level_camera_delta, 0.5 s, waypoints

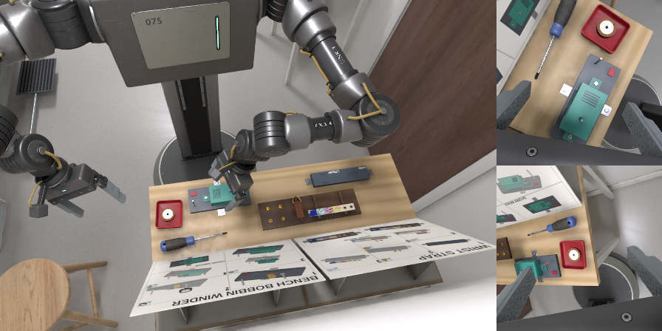R -321 757 254, 38 91 -18, -91 35 -21, 110. L -34 848 337, -39 91 -18, -42 0 91, 110. Base. Camera 1002, 5 90 44, 100 -5 0

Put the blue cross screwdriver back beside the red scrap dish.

done
